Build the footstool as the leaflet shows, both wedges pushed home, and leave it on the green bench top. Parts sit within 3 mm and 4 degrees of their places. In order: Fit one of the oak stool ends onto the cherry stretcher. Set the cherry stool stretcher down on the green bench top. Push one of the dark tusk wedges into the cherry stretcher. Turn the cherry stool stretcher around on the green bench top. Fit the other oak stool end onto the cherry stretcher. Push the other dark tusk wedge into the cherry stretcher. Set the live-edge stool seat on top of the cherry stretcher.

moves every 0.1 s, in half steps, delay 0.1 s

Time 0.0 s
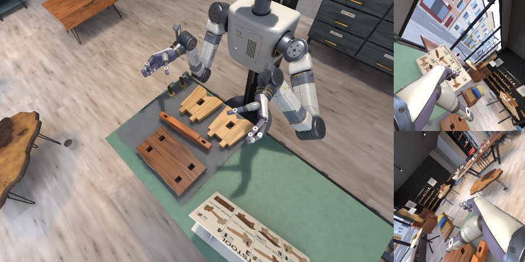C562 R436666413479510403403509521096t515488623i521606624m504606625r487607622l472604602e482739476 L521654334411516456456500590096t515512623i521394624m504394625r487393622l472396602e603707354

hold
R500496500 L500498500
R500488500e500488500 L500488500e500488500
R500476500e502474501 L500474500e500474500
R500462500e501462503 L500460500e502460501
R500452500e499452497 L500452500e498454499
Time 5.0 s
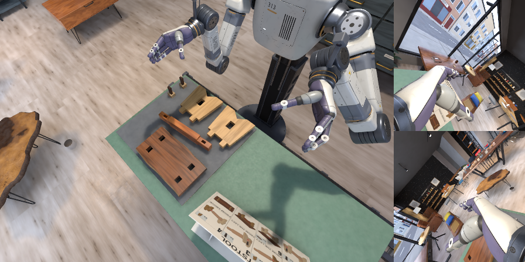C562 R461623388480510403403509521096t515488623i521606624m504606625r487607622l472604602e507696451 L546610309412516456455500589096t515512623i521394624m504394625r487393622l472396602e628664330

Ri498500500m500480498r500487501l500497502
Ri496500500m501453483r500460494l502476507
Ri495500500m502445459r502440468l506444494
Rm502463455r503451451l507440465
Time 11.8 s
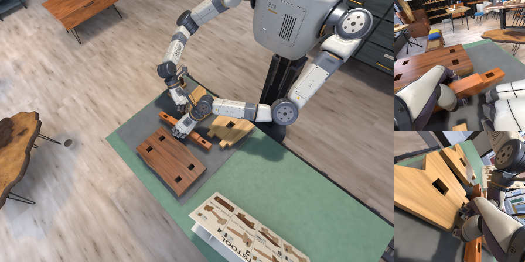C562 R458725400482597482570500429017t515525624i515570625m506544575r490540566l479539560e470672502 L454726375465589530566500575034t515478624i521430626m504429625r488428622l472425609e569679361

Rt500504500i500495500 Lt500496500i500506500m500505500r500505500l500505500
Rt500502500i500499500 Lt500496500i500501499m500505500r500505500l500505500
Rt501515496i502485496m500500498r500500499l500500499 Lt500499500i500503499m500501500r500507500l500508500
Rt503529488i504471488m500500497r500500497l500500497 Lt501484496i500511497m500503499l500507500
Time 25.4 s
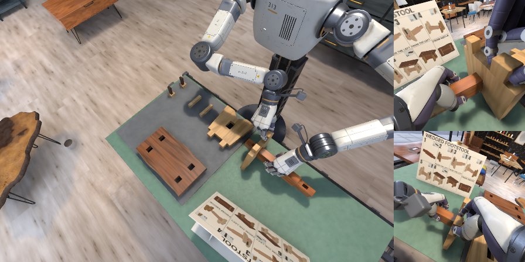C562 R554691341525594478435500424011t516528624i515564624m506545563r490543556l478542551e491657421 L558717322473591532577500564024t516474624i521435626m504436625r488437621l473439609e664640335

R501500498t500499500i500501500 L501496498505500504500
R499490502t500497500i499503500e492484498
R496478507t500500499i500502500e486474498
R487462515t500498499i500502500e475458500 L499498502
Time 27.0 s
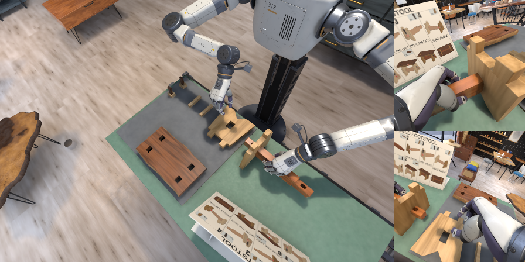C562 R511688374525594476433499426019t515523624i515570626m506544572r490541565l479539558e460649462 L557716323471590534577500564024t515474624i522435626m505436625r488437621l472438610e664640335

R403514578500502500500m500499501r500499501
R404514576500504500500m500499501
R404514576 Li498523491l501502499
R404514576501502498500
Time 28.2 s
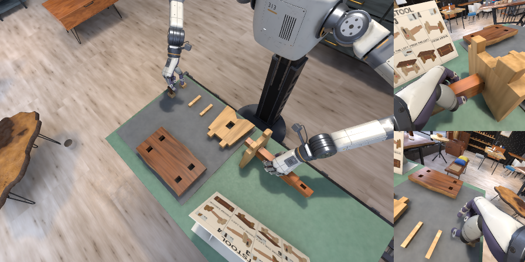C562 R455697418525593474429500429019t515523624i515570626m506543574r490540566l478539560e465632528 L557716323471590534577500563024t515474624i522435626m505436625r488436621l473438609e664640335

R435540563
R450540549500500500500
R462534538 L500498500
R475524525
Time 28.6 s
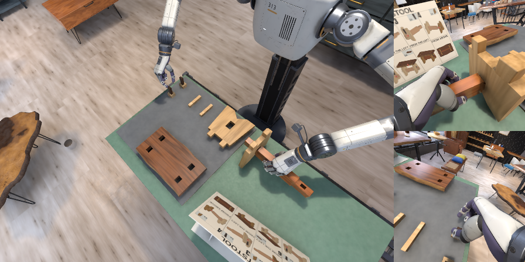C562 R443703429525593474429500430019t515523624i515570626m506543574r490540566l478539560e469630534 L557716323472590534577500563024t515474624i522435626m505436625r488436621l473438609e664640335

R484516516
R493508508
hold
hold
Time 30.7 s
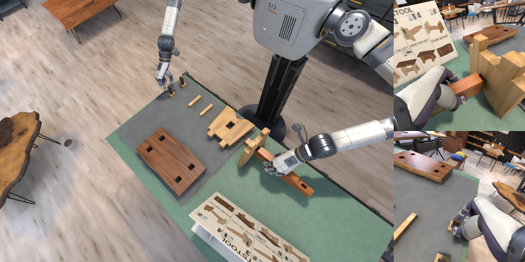C562 R439717433525593474429500430010t515528624i516562626m506543574r490540566l478539560e468634532 L557716323471589534577500563024t514474624i518435626m504435625r488437621l472438609e664640335

Rt500504500i501494500
Rt500504500i501494499
Rt500503499i501494498 Ll499502500
Rt501514495i502485493m500500498r500500498l501500498
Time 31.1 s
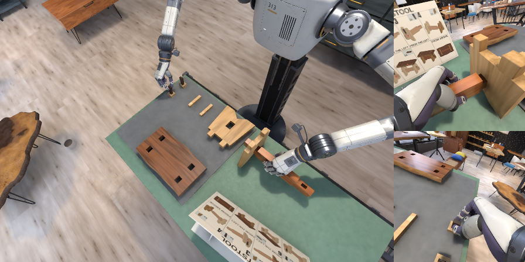C562 R439717433525593474429500430003t515532624i516556626m506543574r490540566l478539560e468633532 L557716323471589534577500563024t515474624i519435626m504435625r488437621l472438609e664640335

Rt502525490i504476488m500500497r500500497
R500498500t503528489i505474487m500500497r500500497l501500497
R500490500m500500497r500500497
R500476500m500500497r500500497l500500498
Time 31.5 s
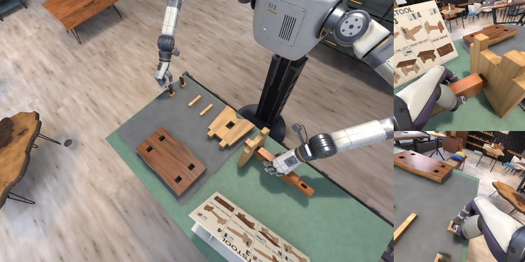C562 R439717433525593474429500430001t515533624i517554625m506543571r490540563l479539557e468633532 L557717323471590534577500563024t515474624i519435625m504435625r488437621l471438609e664640335

R502454501m500500497r500500497l500500498
R505438497t504526489m500500497r500500497l500500498
R518432485
R536440467499500497500m500500497r500501497l500501498
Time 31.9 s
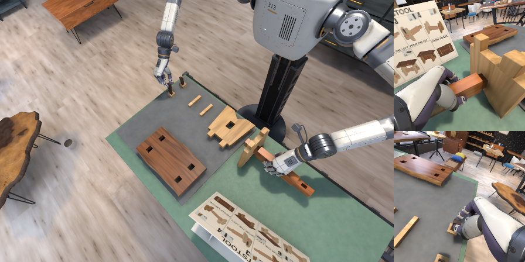C562 R440711432525593474429500430000t514534624i517554625m506544568r490540560l479539555e469631534 L557716323471590534577500563024t515474624i519435625m504435625r488437621l471439609e664640335

R557454449
R572464433e480504472
R584468424t505525489m500501498r499501499l500501498
R587468421
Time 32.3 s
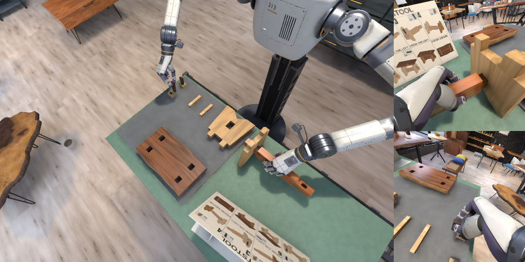C562 R449699424526593474429500430000t514534624i517554625m506544565r490541557l478540553e468631532 L557716323472590534577500563024t515474624i519435625m504435625r488437621l471439609e664640335

R589470422
R587470421499500497500r500502499
R587468421
R587468421
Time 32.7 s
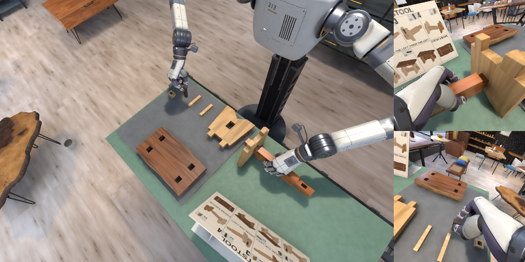C562 R466693409527593474429500430001t515534623i517555625m506545563r490542556l478541551e462635521 L557716323472590534577500563024t515474624i519435625m504435625r488437621l471439609e664640335

R589468422498498499500e470524398
R589468422e475522389
R586470423e480516382
R587468421
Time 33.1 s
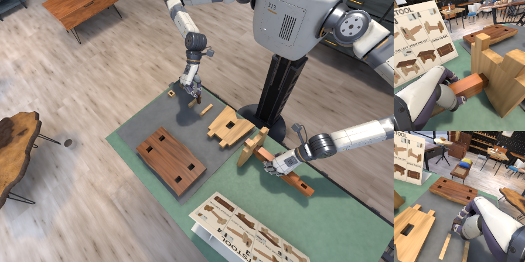C562 R481688395527592473429500429001t515534623i517555625m506545563r490543556l478541551e456640502 L557717323472590534577500563024t515474624i519435625m504435625r488437621l471438609e664640335

R587470421501500498500
R587468421499500497500
R589470422e514504368
R589470422e521498370
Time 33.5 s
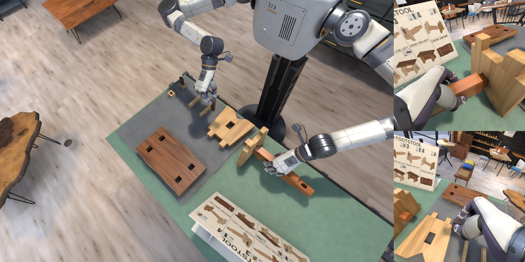C562 R500681378528592473429501429001t515534623i517555625m506545563r490543556l478541551e455643477 L557716323472590534577500563024t515474624i519435625m504435625r488437621l471439609e664640335

R587474421e534496370
R587478419e543498375
R586484417e552498380
R586490417e557498388
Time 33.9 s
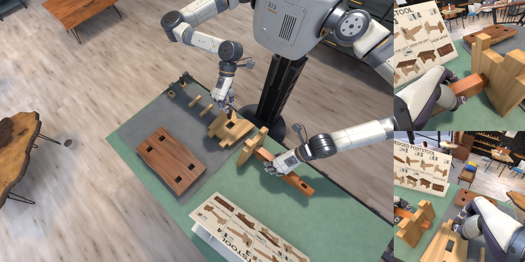C562 R517676363529592473429501429001t515534623i517555625m506545563r490543556l478541551e461643452 L557716323472590534577500563024t515474624i519435625m504435625r488437621l471439609e664640335

R577496424e559498403
R568498434498500499500e555498421
R553498448
R541498457
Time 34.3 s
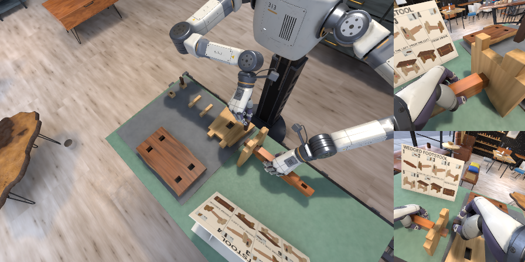C562 R531675349529592473429501429001t515534623i517555625m506545563r490543556l478541551e473642432 L557717323471589534577500563024t515474624i519435625m504435625r488437621l471439609e664640335

R526498471
R518500483
R509500492t506525490
hold
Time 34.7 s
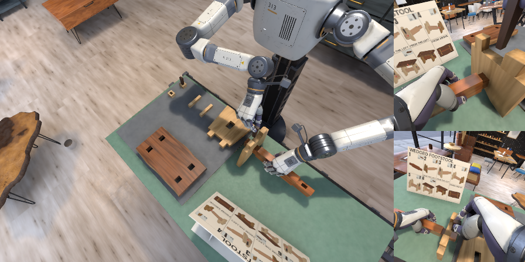C562 R539675341529592472429501429001t515534623i517555625m506545563r490543556l478541551e479642425 L557716323471590534577500563024t515474624i519435625m504435625r488437621l471439609e664640335

hold
hold
hold
hold
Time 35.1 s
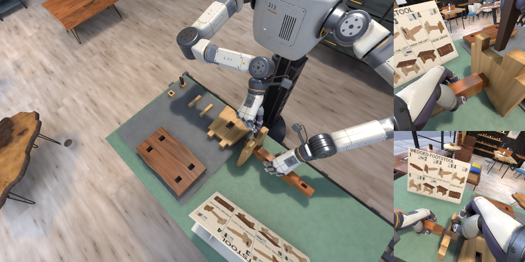C562 R539675341529592472429501429001t517534624i517554625m506545563r490543556l478541551e479642425 L557716323471590534577500563024t515474624i519435625m504435625r488437621l471439609e664640335

R497500501 Lt503459481i501523491m500509497l501501500
hold
hold
hold
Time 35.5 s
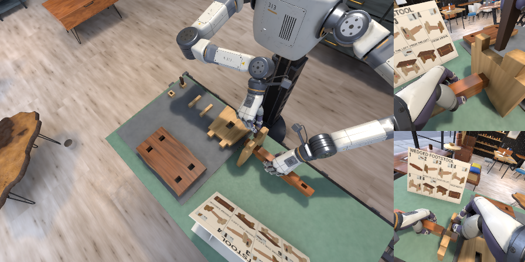C562 R539675341529592472429501429001t517534624i517554625m506545563r490543556l478541551e479642425 L557716323471589534577500563024t514474624i519435625m504435625r488437621l472438610e664640335

R494500504500498500500
R487504508499498502500
R484512511499498502500
R486524510501498503500
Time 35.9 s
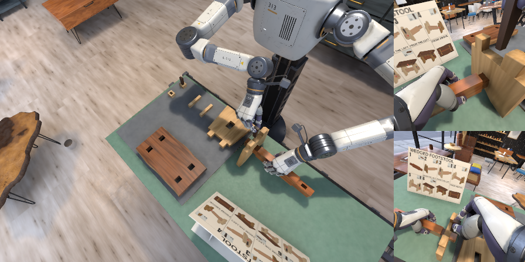C562 R538675341529592472430501429001t517534624i517554625m506545563r490543556l478541551e478643426 L557717323471589534577500563024t514474624i519435625m504435625r488437621l472438610e664640335

R491538508t503525489
R497548503e496520511
R499554502e499522510
R499552502e501524509
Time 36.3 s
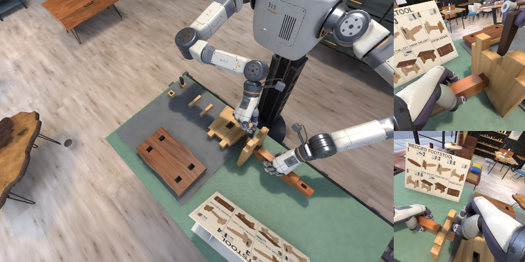C562 R536681343528592473431500428001t517534623i517555625m506545563r490543556l478541551e477646429 L557716323471590534577500563024t514474624i519435625m504435625r488437621l472438610e664640335

R501548503e504526508
R502540501e505522504
R503528497e506514500
R506516496e505508497
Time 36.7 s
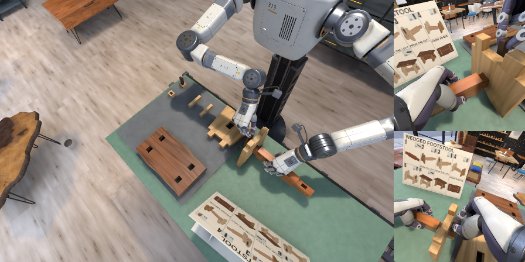C562 R536691343528592473431500428001t517534623i517555625m506545563r490543556l478541551e478650430 L557716323471590534577500563024t514474624i519435625m504435625r488437621l472438610e664640335

L497496503
L493498508t504459481r500504499l499502499
L490496511
L487496513
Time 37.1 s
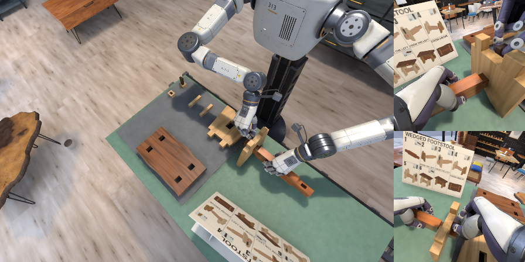C562 R537693342528592473431500428001t517534623i517555625m506545563r490543556l478541551e478651429 L557716323471590534577500564024t514474624i519435625m504435625r488437621l472438610e664641335

Rt502525490i505473486 L487496513
L487496513
L490496511
R502500501 L491496510
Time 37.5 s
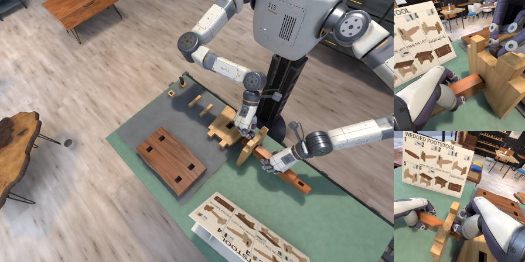C562 R537693342528592473431500428001t516534623i516555625m506545563r490543556l478541551e478651429 L554716326471590534577500564024t514474624i519435625m503435625r487437621l470438609e663642334

hold
hold
L499496504
hold
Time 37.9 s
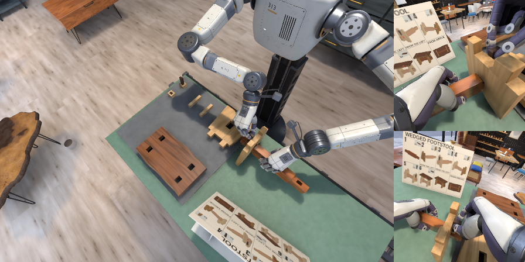C562 R537693342528592473430500428001t515534623i516555625m506545563r490543556l478541551e478651429 L553716327471590534577500564024t514474624i519435625m503435625r487436621l470438609e662643334

hold
R502492501 Ll502502500
R500482500
R500468500
R497456503
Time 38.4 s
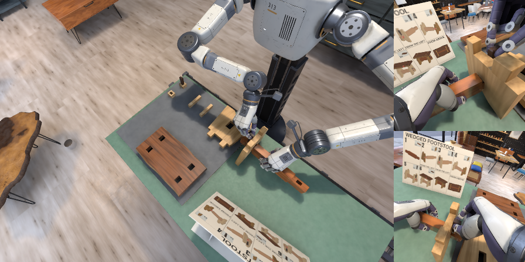C562 R537692342528592473431500428001t515534623i516555625m506545563r490543556l478541551e478651429 L553716327471589534577500564024t514474624i519435625m503435625r487436622l471438609e662643334

R496446505
R494442506e487466500
R492448506
R492456506
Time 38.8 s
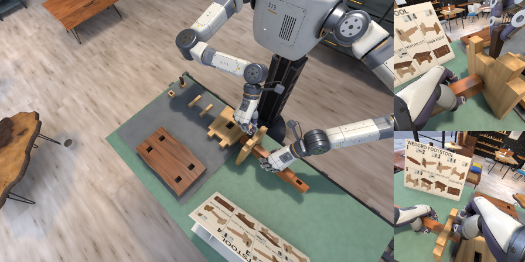C562 R536682343528592473431500428001t515534623i516555625m506545563r490543556l478541551e477646429 L553716327471589534577500563024t514474624i519435625m503435625r487436621l471438609e662643334

R496470505
R499482504
R500490500 Lr500504499l500502499
hold
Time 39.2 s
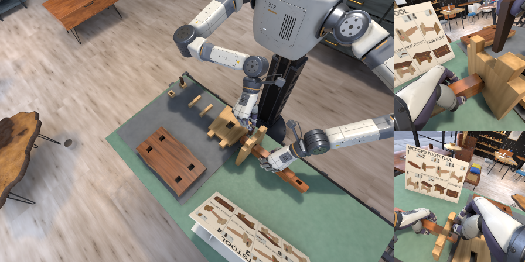C562 R535676344528592473431500428001t515534623i516555625m506545563r490543556l478541551e476642429 L553716327471590534577500564024t514474624i519435625m503435625r487436621l472438609e662643334

hold
hold
R499510502498502499500
R501520504498506499500
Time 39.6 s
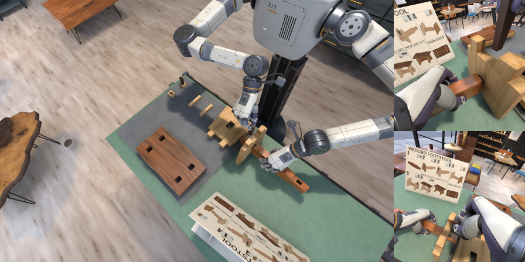C562 R535675344528592473431500428001t515534623i516555625m506545563r490543556l478541551e476642429 L553716327471590534577500563024t514474624i519435625m503435625r487436622l471438609e662643334

R501536504
R503544505500504500500
R501554504500504500500e502524507
R499554502
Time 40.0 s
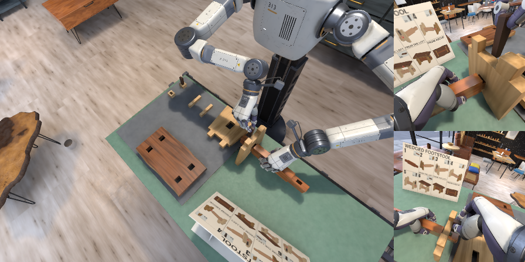C562 R535681344528592472429500430001t515534623i516555625m506545563r490543556l478541551e476646429 L553716327471590534577500563024t514474624i519435625m503435625r487436622l471438609e662643334

R499550502
R502542501
R505530497
R506516496
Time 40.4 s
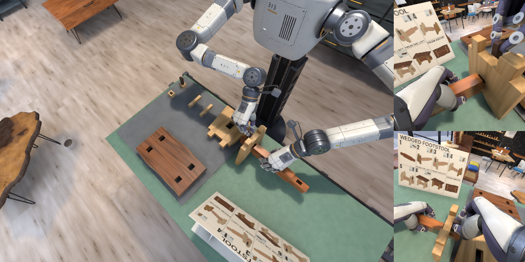C562 R535691344527592471428500431001t515534623i516555625m506545563r490543556l478541551e477651431 L553716327471590534577500563024t514474624i519435625m503435625r487436622l471438609e662643334

R504506495 L497498503
R503502499 L494496506t505459481i502523491l499503500
L493496508
L493496508
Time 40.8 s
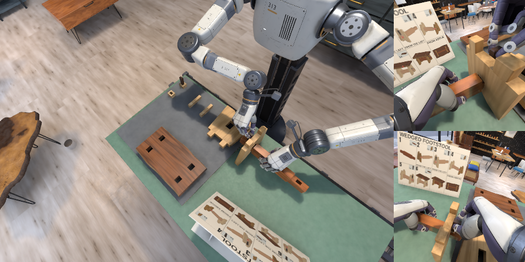C562 R536693343527592471428500431001t515534623i516555625m506545563r490543556l478541551e478652430 L553716327471589534577500564024t514474624i519435626m503435625r487436622l471438609e662643334

Li498520493l500500499
hold
hold
R502492501 L499496502i498521492l501503500
